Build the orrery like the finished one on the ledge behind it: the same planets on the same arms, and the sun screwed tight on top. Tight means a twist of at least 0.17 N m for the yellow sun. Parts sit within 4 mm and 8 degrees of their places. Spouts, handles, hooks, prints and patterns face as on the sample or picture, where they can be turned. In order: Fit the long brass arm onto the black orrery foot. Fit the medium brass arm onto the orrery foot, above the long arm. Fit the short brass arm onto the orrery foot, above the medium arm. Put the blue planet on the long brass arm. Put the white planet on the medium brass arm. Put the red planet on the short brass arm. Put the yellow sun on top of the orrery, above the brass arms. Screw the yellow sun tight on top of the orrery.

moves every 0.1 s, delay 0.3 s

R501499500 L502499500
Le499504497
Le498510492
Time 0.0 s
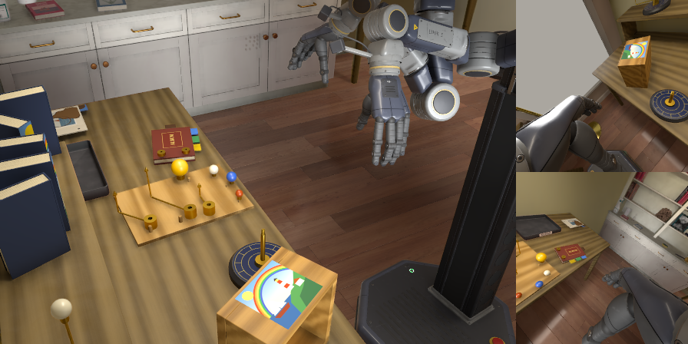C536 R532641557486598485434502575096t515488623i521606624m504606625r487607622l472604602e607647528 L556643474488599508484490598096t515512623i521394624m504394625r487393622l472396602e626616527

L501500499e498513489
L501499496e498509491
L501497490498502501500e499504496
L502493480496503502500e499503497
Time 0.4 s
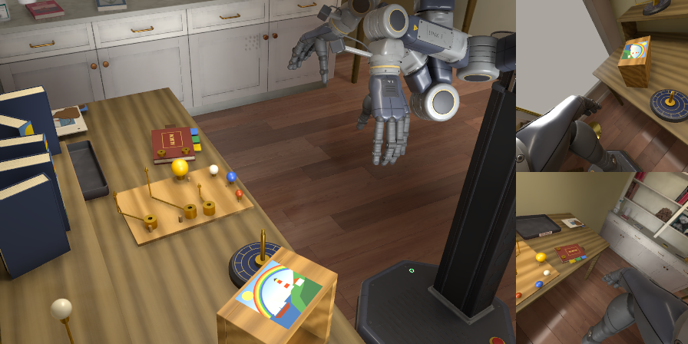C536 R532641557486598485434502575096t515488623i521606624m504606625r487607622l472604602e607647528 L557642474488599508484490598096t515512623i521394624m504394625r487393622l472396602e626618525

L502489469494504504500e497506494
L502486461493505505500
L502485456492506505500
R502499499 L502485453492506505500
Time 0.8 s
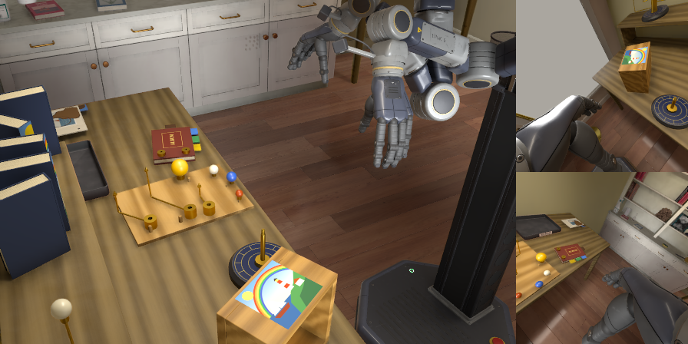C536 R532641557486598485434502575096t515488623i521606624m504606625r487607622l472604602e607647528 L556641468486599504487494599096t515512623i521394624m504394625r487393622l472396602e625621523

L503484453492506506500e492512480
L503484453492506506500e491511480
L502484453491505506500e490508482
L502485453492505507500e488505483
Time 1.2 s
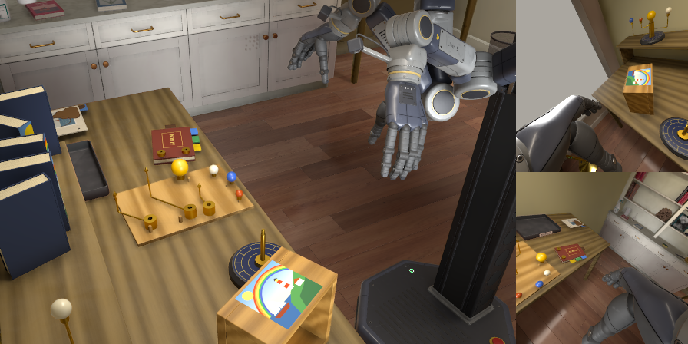C536 R532641557486598485434502575096t515488623i521606624m504606625r487607622l472604602e607647528 L556633445478597494498506600096t515512623i521394624m504394625r487393622l472396602e622627515

L502485453493505507500
L503485453493505507500
L503484453492504508500
L503485455493504508500
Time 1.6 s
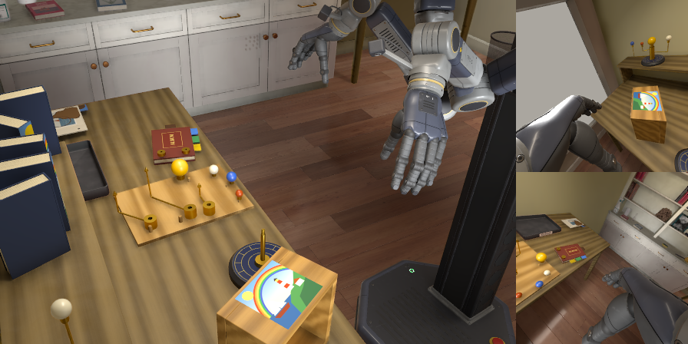C536 R532641557486598485434502575096t515488623i521606624m504606625r487607622l472604602e607647528 L556627427469594486504516599096t515512623i521394624m504394625r487393622l472396602e618628509

L503487460494504507500
L502489467495503506500
L502492478497502504500
L501495488
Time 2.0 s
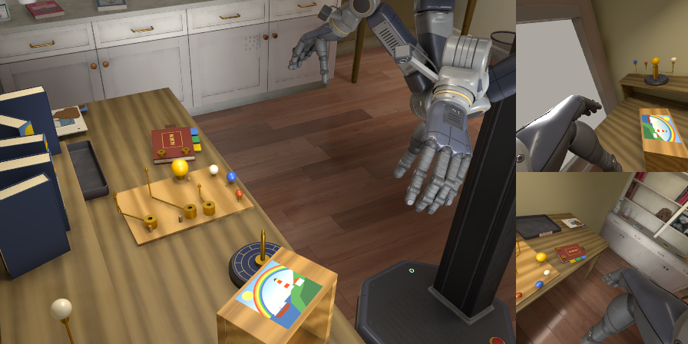C536 R532641557486598485434502575096t515488623i521606624m504606625r487607622l472604602e607647528 L556621406458588479509527596096t515512623i521394624m504394625r487393622l472396602e611629499

L501498496499500501500
hold
hold
hold
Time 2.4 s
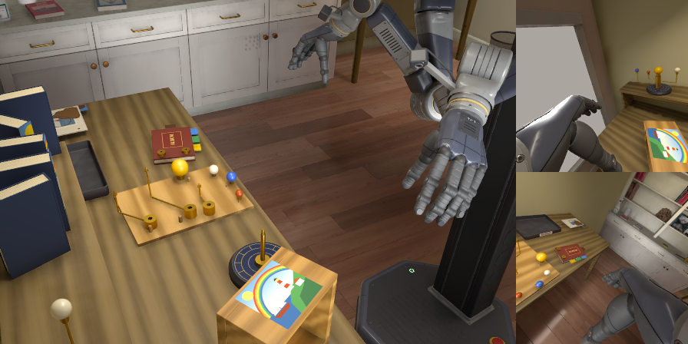C536 R532641557486598485434502575096t515488623i521606624m504606625r487607622l472604602e607647528 L556618398454586477510531595096t515512623i521394624m504394625r487393622l472396602e607629492

hold
hold
L502499500
hold
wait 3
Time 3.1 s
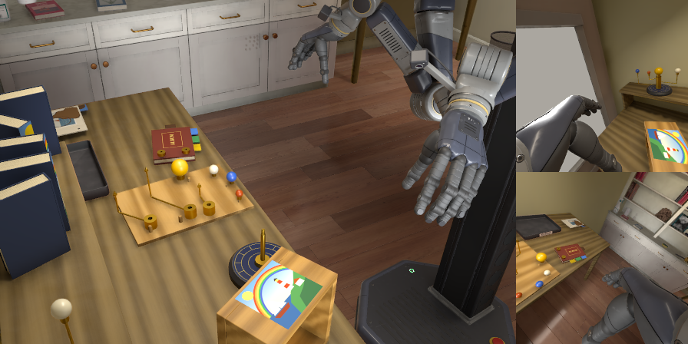C536 R532641557486598485434502575096t515488623i521606624m504606625r487607622l472604602e607647528 L556618398453585477510531595096t515512623i521394624m504394625r487393622l472396602e607629492

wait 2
B502498504
B507493516
B515486532
B523479547
B529474558
B532472565
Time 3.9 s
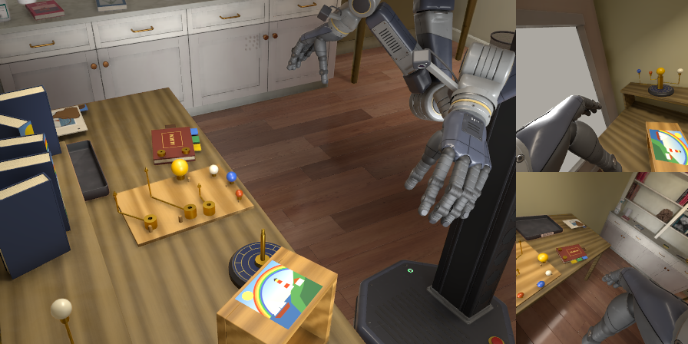C536 R529640554486598485432502573096t515488623i521606624m504606625r487607622l472604602e603647527 L559618395454585475506531595096t515512623i521394624m504394625r487393622l472396602e605629491

L499500501 B533471568
B531472565
B527475558
B522480547
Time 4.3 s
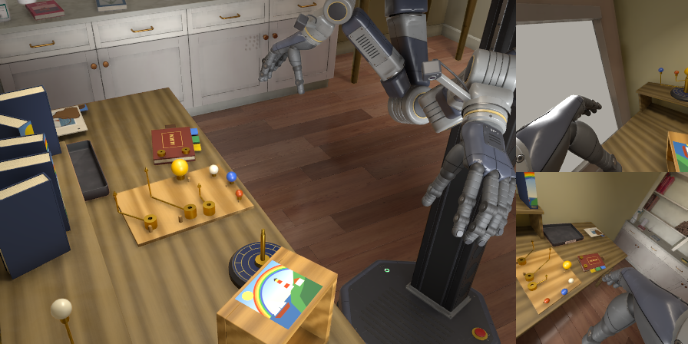C536 R508641534490598483420502560096t515488623i521606624m504606625r487607622l472604602e585647520 L565618384459585467489531594096t515512623i521394624m504394625r487393622l472396602e594629486

B516486533
B508494516
hold
hold
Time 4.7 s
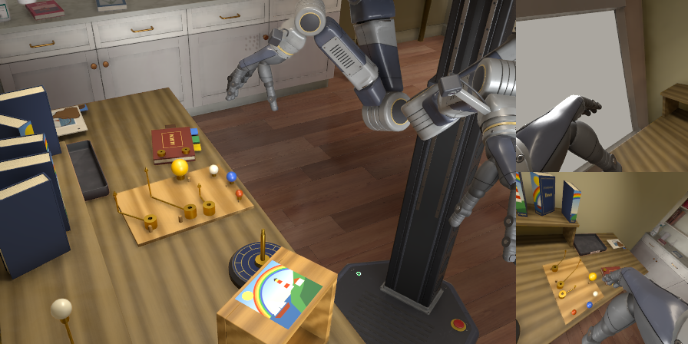C536 R493641513493598481411502546096t515488623i521606624m504606625r487607622l472604602e573647514 L574618374465585461474531591096t515512623i521394624m504394625r487393622l472396602e587629481

hold
hold
hold
hold
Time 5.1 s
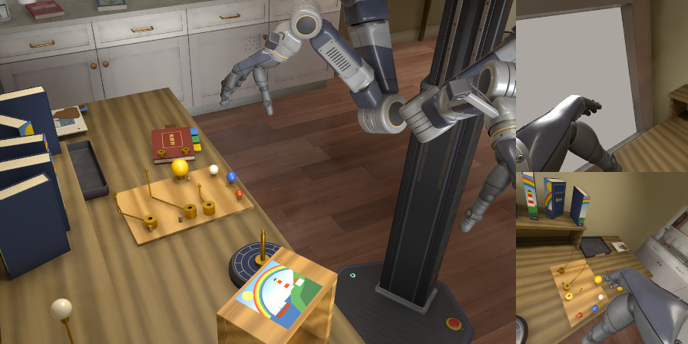C536 R493641511493598481410502544096t515488623i521606624m504606625r487607622l472604602e573647513 L576618373466585461472531591096t515512623i521394624m504394625r487393622l472396602e587629480

hold
hold
hold
hold
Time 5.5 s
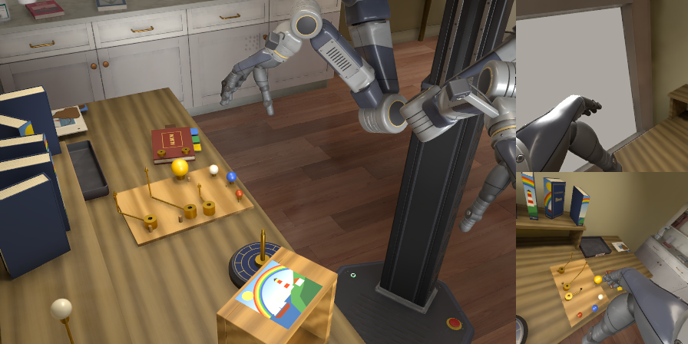C536 R492641511493598481410502544096t515488623i521606624m504606625r487607622l472604602e573647513 L576618373466585461473531591096t515512623i521394624m504394625r487393622l472396602e587629480

Ri501500500r500487501l500497502
Ri502500500m501500500r500460494l502476507
Ri502500500m502500500r502440468l506444494
Rm502500500r503451451l507440465
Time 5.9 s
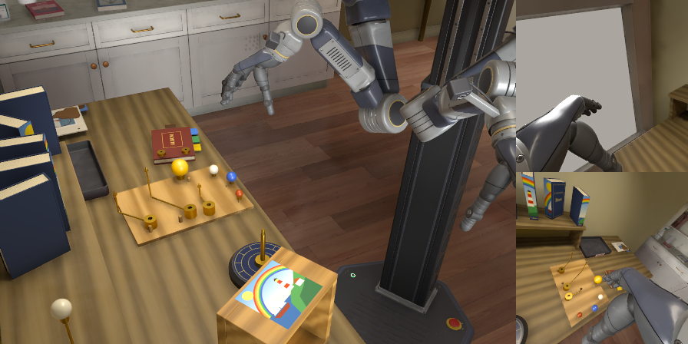C536 R493641511493598481410502544096t515488623i521606624m504606625r487607622l472604602e573647513 L576618373466585461472531591096t515512623i521394624m504394625r487393622l472396602e587629480

Rr503478455l504465454
Rl501493468
Rl500501487
Rt500501501i500497501m500498500r500500497l501501495
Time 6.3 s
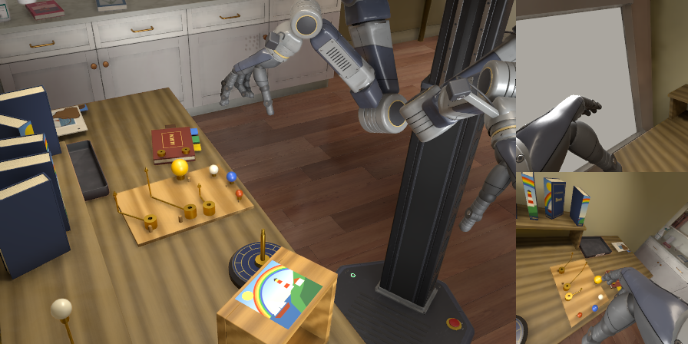C536 R492641511493598481410502544096t515488623i523605624m506606625r489544591l477547595e573647513 L576618373466585461472531591096t515512623i521394624m504394625r487393622l472396602e587629480

R497505499499503501500t500510501i500487501m500490500
R493512497498508501500t500512501i500486501m500488500
R486522495497516502500t500515501i501489500m500488500
R479531492496523503500t500513500i501490500m500488500
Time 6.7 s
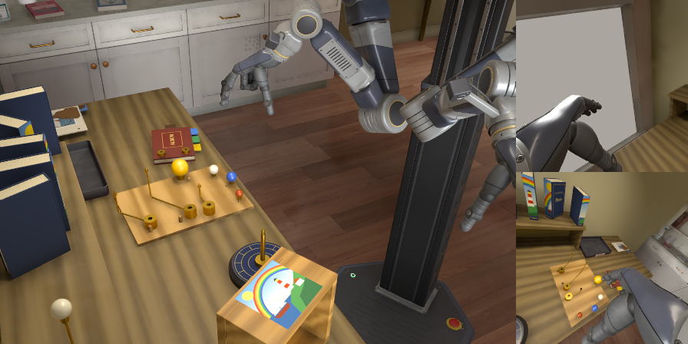C536 R493641511493598481410502544096t515488623i523605625m506606625r490540567l479539561e573647513 L576618373466585461472531591096t515512623i521394624m504394625r487393622l472396602e587629480

R474539489496528505500t500513500i500489500m500488500
R472543488496531506500t500513500i500489500m500488500
R471544487496532506500t500502500i500500499m500499500
R471544486497533507500t501513499i499495499m500494499r500500499l500500498
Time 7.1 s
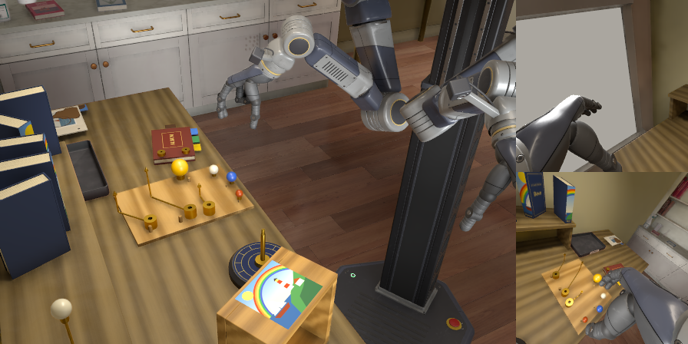C536 R486650508486597479422502563069t515505624i524588626m506590625r490540566l479539560e575648516 L576618373466585461472531591096t515512623i521394624m504394625r487393622l472396602e587629480

R470545486498533508500t500502500i500496500m500495500r499500500l500500499
R470545486498532508500t500502500m500495500
R473542487499530507500t500507499i500496500m500496500e457488476
R477538489500527507500t499499500i500499500m500499500l500500501e453489483
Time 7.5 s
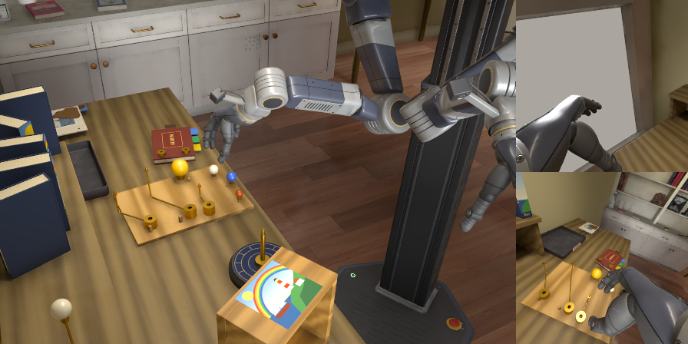C536 R472670503469594486460501592050t515516624i524580625m506582625r490540566l479539560e573643505 L576618373466585461472531591096t515512623i521394624m504394625r487393622l472396602e587629480

R485530494500520505500i500501500e463489488
R494521497499511503500r501500500
R500511499t500498500i500501500
R502503500
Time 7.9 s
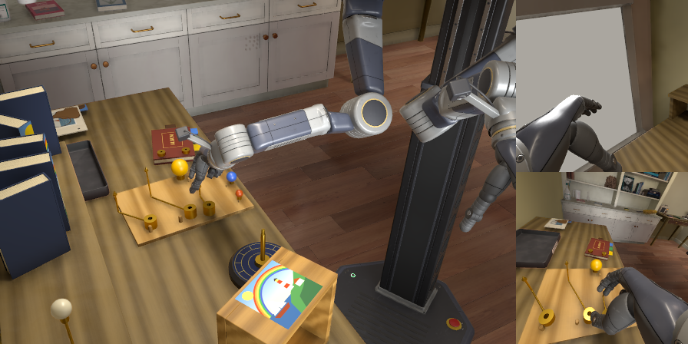C536 R460688498456590503504499600037t515522624i524574625m506575625r490540566l479539559e555638494 L576618373466585461472531591096t515512623i521394624m504394625r487393622l472396602e587629480

R502500501500500500500
hold
hold
hold
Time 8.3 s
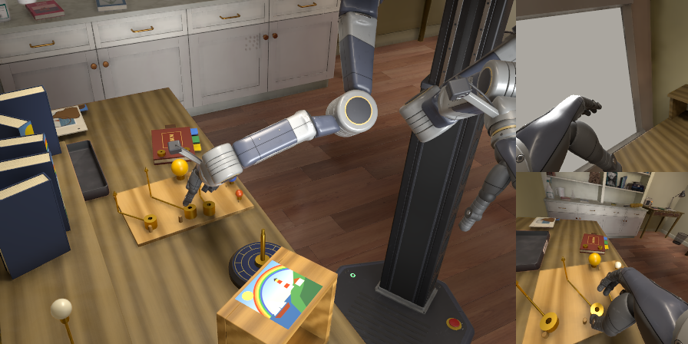C536 R458694497454589507514500599043t515518624i524576625m506576625r490540566l479539560e549636493 L576618373466585461472531591096t515512623i521394624m504394625r487393622l472396602e587629481

hold
hold
hold
hold
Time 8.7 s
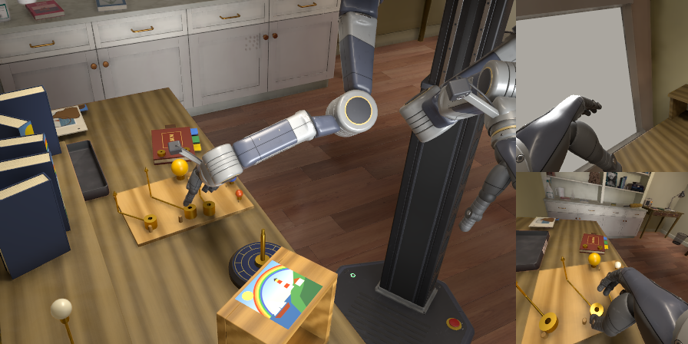C536 R458695497454589507514500599043t515518624i524576625m506576625r491540566l479539560e549636493 L576618373466585461473531591096t515512623i521394624m504394625r487393622l472396602e587629480

R501498501
hold
R502499501
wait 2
R501507500
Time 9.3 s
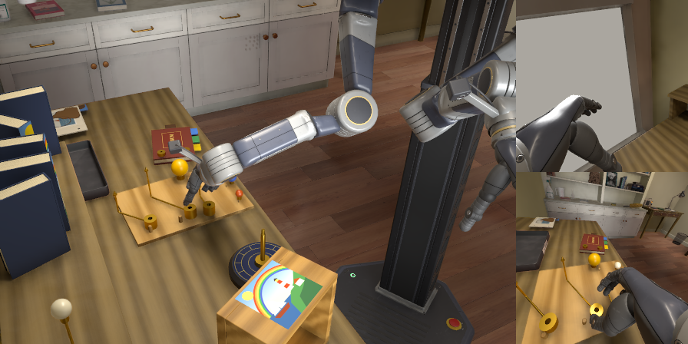C536 R458694497454589507514500599043t515518624i524576625m506576625r491540566l479539560e550636493 L576618373466585461472531591096t515512623i521394624m504394625r487393622l472396602e587629480

R501515501
R501521501
R502523501t500504500i500496500m500496500
R502519501t500505500i500495500m500495500
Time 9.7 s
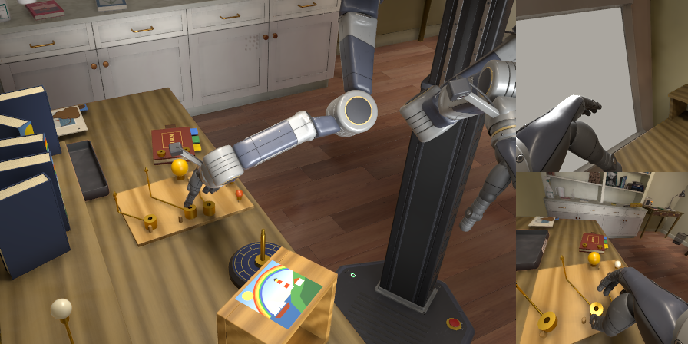C536 R458698497454589507514500599043t515518624i524576625m506576625r491540566l479539560e549637494 L576618373466585461472531591096t515512623i521394624m504394625r487393622l472396602e587629480

R501512501t500505500i500495500m500495500
R501505500t500504500i500495500m500495500
R501501500t500504500i500495500m500495500
Rt500504500i500495500m500495500
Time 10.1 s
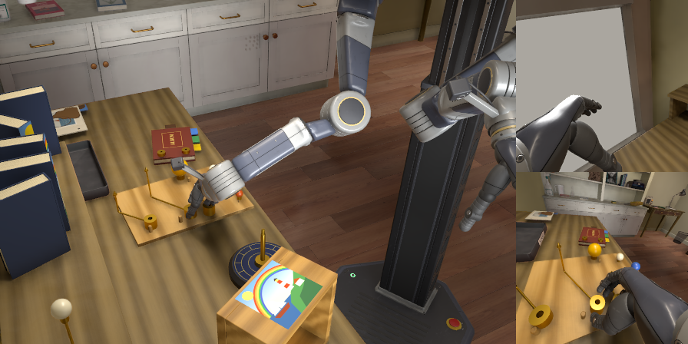C536 R458706497454589507515499599034t515522624i524571625m506571625r491540566l479539560e546637495 L576618373466585461473531591096t515512623i521394624m504394625r487393622l472396602e587629480

Rt500504500i500495500m500495500
Rt500499500i500500499m500495500
Rt500501500i500499500m501500500
Rt501511498i499495499m500497499r500500499l500500499
